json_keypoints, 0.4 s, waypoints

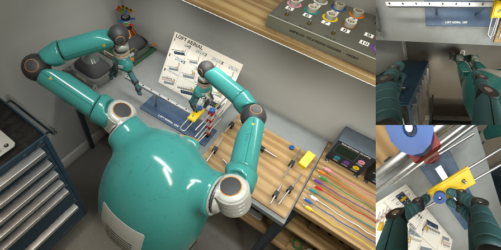R 455 148 150, 0 1 -100, -89 46 1, 31, tips 0 -25 145, 12 23 147, -12 23 147. L 215 377 334, 0 0 -100, 0 -100 0, 126, tips 0 75 145, 12 -74 147, -12 -74 147. Base. Camera -361 -315 1186, 52 34 -78, 60 -80 6
{"right": {"points": [455.1, 147.2, 270.0, 477.1, 136.3, 149.8, 432.0, 159.7, 150.2], "thumb": [0.0, -24.5, 145.1], "index": [11.5, 23.5, 146.9], "middle": [-11.5, 23.3, 146.9]}, "left": {"points": [215.1, 377.0, 453.6, 214.9, 304.1, 333.5, 214.9, 450.2, 333.6], "thumb": [0.0, 75.1, 145.4], "index": [11.5, -74.0, 146.6], "middle": [-11.5, -74.0, 146.6]}, "base": [0.0, 0.0, 0.000]}

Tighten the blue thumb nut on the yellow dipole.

{"right": {"points": [454.2, 149.1, 269.7, 477.1, 160.1, 149.7, 430.5, 139.6, 149.7], "thumb": [0.0, -24.6, 145.1], "index": [11.5, 23.3, 147.0], "middle": [-11.5, 23.4, 146.8]}, "left": {"points": [215.0, 377.0, 453.4, 214.9, 304.1, 333.3, 214.9, 450.2, 333.5]}, "base": [0.1, 0.1, 0.000]}
